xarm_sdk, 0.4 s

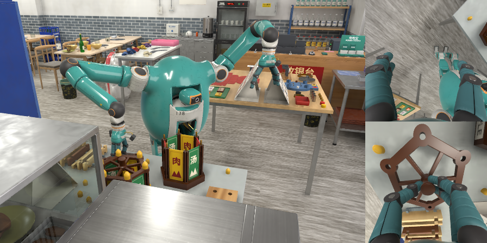R 284 -397 85, 0 1 -100, 74 -68 -1, 10, tips 0 -13 145, 12 12 146, -12 15 147. L 340 328 370, 0 0 -100, 0 -100 0, 126, tips 0 75 145, 12 -74 147, -12 -74 147. Base. Camera 1453 -594 756, -85 36 -39, 39 92 0
right.set_servo_cartesian([284.4, -396.7, 85.4, -179.6, -0.1, 47.5])
right.set_gripper_position(65)
right.move_thumb(0.0, -13.4, 144.5)
right.move_index(11.5, 11.6, 145.9)
right.move_middle(-11.5, 15.1, 146.6)
left.set_servo_cartesian([340.2, 327.6, 369.8, -179.9, 0.1, 0.0])
left.set_gripper_position(850)
left.move_thumb(0.0, 75.1, 145.4)
left.move_index(11.5, -74.1, 146.5)
left.move_middle(-11.5, -74.1, 146.5)
base.move(0.0, 0.0, 0.0)

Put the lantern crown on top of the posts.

right.set_servo_cartesian([305.2, -367.3, 161.9, -180.1, 0.1, 47.0])
right.set_gripper_position(0)
right.move_thumb(0.0, 17.3, 125.8)
right.move_index(11.5, -12.1, 134.0)
right.move_middle(-11.5, -13.0, 132.6)
left.set_servo_cartesian([340.3, 328.1, 370.0, -179.9, 0.1, 0.0])
base.move(0.1, -0.1, 0.0)
